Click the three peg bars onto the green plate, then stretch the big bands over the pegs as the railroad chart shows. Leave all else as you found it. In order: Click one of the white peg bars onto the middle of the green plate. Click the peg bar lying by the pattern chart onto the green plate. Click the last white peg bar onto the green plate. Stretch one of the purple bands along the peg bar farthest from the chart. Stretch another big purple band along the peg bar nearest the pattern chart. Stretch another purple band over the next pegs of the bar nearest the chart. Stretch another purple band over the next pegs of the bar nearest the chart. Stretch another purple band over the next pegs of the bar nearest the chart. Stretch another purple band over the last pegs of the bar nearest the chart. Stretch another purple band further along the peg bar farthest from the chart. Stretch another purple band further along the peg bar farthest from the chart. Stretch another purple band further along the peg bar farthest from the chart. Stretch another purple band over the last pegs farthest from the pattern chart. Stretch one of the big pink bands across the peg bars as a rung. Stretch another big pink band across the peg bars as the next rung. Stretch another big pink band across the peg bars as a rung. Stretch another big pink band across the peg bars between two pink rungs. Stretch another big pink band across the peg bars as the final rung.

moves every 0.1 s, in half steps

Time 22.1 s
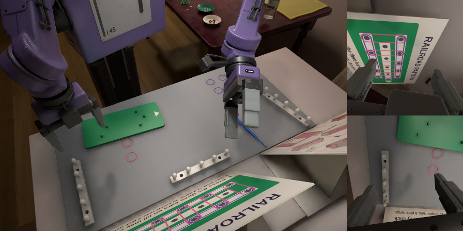C553 R444611323500600500577500563094e430509391 L533596313485533407512407466094e562555443

L479544540514546535500e518530519
L493554552528540528500e516528519
L510562558540534523500e512522516
L531566562549526517500e509516513
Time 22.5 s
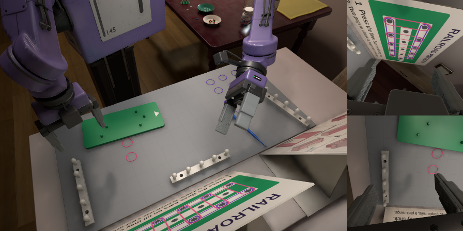C553 R444612323500600500577500563094e430509391 L531604321458538418519415451094e565560446

L551568565557516511500e506510508
L571568570563506504500e506508510
L588570577567496497500e506506510
L601570580568488491500e505508512
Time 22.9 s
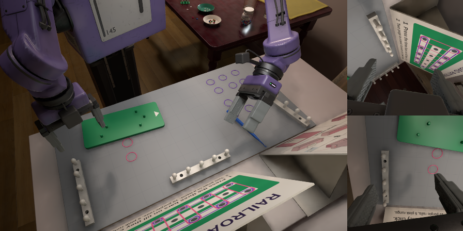C553 R444612323500600500577500563094e430509391 L541616332451560437519437425094e566562448

L612568585569480487500e504506507
L620562587569472483500e504508507
L624554588566468478500e502504507
L624544588560464476500e502502507
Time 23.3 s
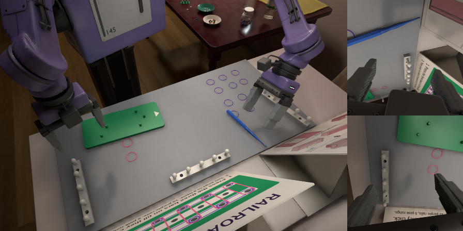C553 R444611323500600500577500563094e430509391 L560627347464584461526469409094e567563450

L620534587554462475500e502500507
L615526584548462473500e502502507
L604516579544464474500e501502504
L593510572538466475500e501502502
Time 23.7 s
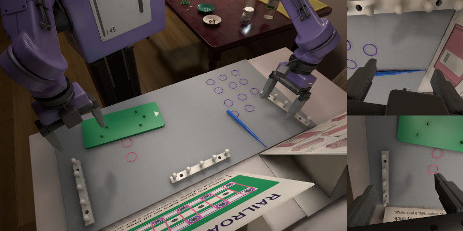C553 R444612323500600500577500563094e430509391 L580632361483597482543491410094e567564451

L579504562531470477500e501502502
L565500550524474479500e501500502
L552498540519480484500
L536498530513486489500
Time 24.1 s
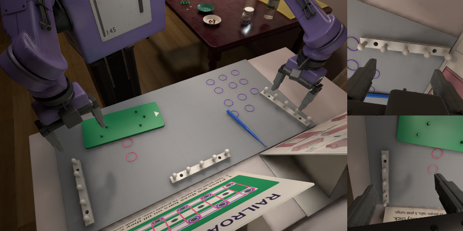C553 R444611323500600500577500563094e430509391 L592633371497600496557499418094e568564452

L522498518508492494500e500500500
L510498509505496497500e500504500
hold
L500500500
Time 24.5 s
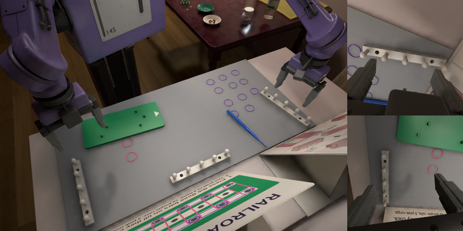C553 R444612323500600500577500563094e430509391 L595633373500600500560500420094e568564452

hold
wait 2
R499502502502498501500
R498506508506494502500
R498512516512486503500e481494477
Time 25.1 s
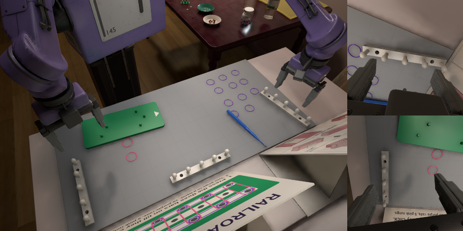C553 R444612323500600501577500564094e430509390 L595633373500600500560500420094e568564451

R496520524517478505500e469492461
R494524530522468504500e458492448
R491528533526460505500e451496435
R493528535530454504500e439500424
